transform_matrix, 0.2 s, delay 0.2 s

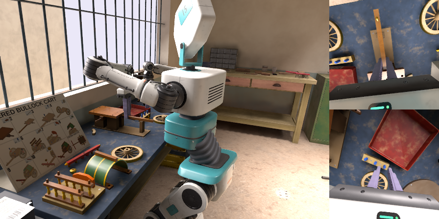R 470 -203 885, 0 0 -100, 48 -88 0, 28. L 419 49 892, -2 0 -100, -24 97 0, 14. Base. Camera -435 970 1334, 52 -80 -31, -83 -56 4
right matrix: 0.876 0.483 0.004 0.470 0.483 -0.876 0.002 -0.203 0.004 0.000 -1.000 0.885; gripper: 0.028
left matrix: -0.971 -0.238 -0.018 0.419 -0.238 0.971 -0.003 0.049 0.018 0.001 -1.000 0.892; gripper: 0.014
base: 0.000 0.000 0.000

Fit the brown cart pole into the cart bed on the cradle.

right matrix: 0.876 0.483 0.001 0.471 0.483 -0.876 0.001 -0.202 0.002 -0.001 -1.000 0.884
left matrix: -0.971 -0.240 -0.003 0.427 -0.240 0.971 -0.002 0.051 0.004 -0.001 -1.000 0.892; gripper: 0.000
